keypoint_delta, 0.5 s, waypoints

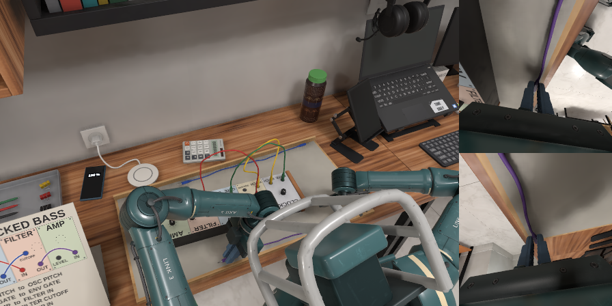R 412 877 634, 51 83 23, -39 -2 92, 8. L 0 878 460, -43 89 -18, 38 -1 -92, 8. Base. Camera 919, 0 71 70, 100 0 0

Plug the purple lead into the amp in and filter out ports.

R507437503440528501452524487 L459440480542523549542517531 B500500500
